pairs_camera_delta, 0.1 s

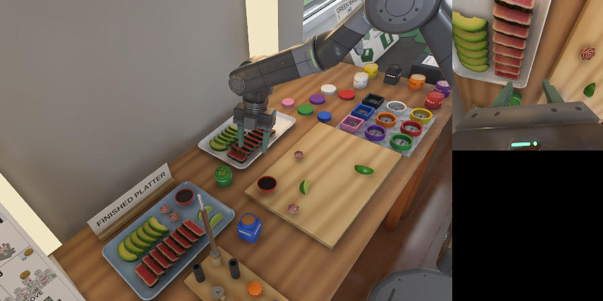R 78 -15 934, 0 83 56, 92 23 -33, 62. Base. Camera 693, -12 -74 -67

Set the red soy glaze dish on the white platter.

position x=+12 y=+38 z=-42 rotation rx=+4.4 ry=-2.7 rz=-7.6 grip=-2 | base forward=+0 left=+0 turn_left=+0.0
